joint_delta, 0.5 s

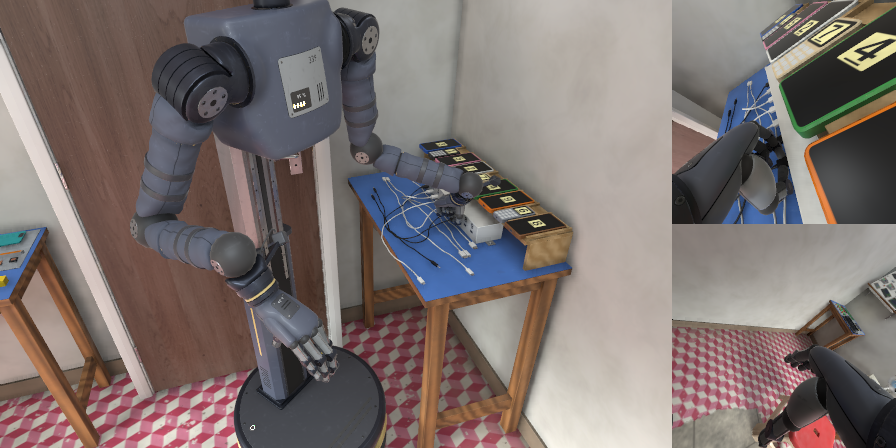R joints -28 13 17 131 29 -71 -14, 340 -302 209, 0 0 -100, 99 17 0, 96, tips 15 -12 123, 21 106 124, 4 106 125, -13 107 122, -28 104 102. L joints -8 13 20 78 -16 -95 130, 241 504 19, 4 7 -100, 86 -51 0, 1, tips 15 -35 105, 19 -58 107, 7 -45 63, -10 -42 56, -22 -42 51. Torso joints 927. Base. Camera 752 -672 830, -55 64 -54, 78 62 -5

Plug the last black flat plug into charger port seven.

R501499497501496499501500t500500500i500500500m500500500r500500500l500500500 L542513458430454467536499t505485491i503514492m500501501r500500500l501501501 B500500500
